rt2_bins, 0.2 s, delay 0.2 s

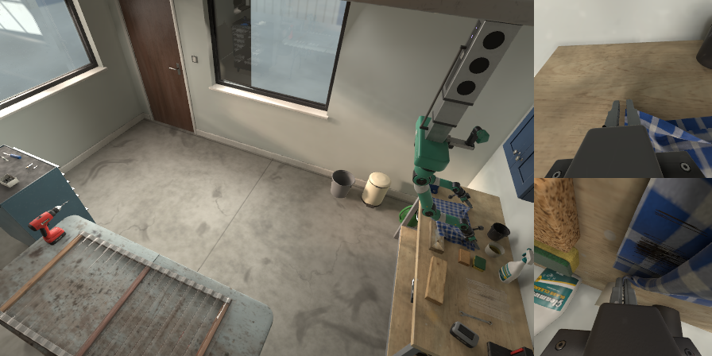R 566 -211 899, 72 -5 -69, -16 96 -24, 2. L 556 197 905, 77 5 -64, 7 -100 1, 12. Base. Camera -469 -1768 2569, -25 66 -70, 92 39 3

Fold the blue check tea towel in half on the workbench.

0 128 128 128 128 128 128 255 116 127 135 128 130 128 116 128 128 128
